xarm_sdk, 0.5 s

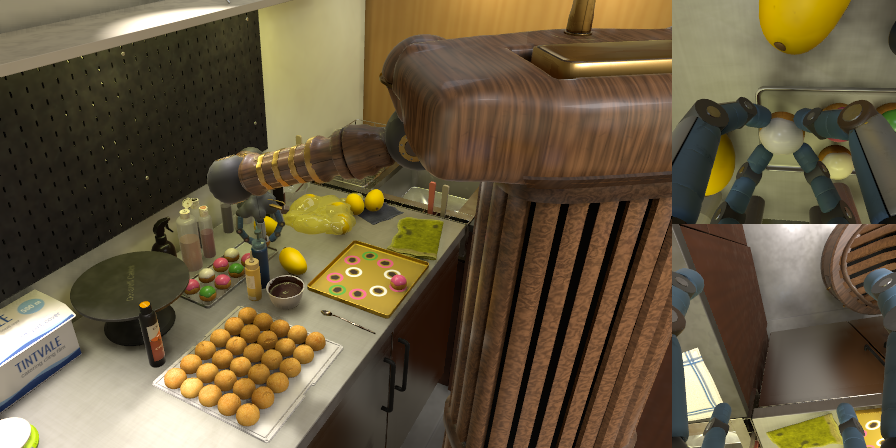R 427 -358 230, 0 0 -100, 4 100 0, 195, tips 0 -110 179, 109 0 179, 0 109 179, -109 0 179. L 703 556 66, 6 -4 -100, -99 -11 -5, 39, tips 0 28 179, 31 0 179, 0 -31 179, -29 0 179. Base. Camera -859 525 1035, 85 -11 -51, -14 -99 0
right.set_servo_cartesian([426.9, -358.1, 230.5, 179.9, -0.1, 177.5])
right.set_gripper_position(850)
right.move_thumb(0.0, -109.6, 178.9)
right.move_index(109.4, 0.0, 179.0)
right.move_middle(0.0, 109.4, 179.0)
right.move_ring(-109.4, 0.0, 179.0)
left.set_servo_cartesian([703.2, 556.3, 65.5, -177.0, -2.7, -84.0])
left.set_gripper_position(171)
left.move_thumb(0.0, 27.8, 178.9)
left.move_index(31.4, 0.1, 178.7)
left.move_middle(0.1, -31.1, 178.6)
left.move_ring(-28.6, -0.3, 178.7)
base.move(0.0, 0.0, 0.0)

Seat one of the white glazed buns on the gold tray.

right.set_servo_cartesian([426.4, -358.1, 230.7, 179.8, -0.1, 177.5])
left.set_servo_cartesian([665.0, 468.2, 149.4, -177.3, -2.6, -74.7])
left.set_gripper_position(104)
left.move_thumb(0.0, 23.3, 177.0)
left.move_index(24.4, 0.1, 175.7)
left.move_middle(0.5, -25.4, 176.4)
left.move_ring(-24.2, -0.1, 176.8)
base.move(-0.1, -0.1, 0.0)
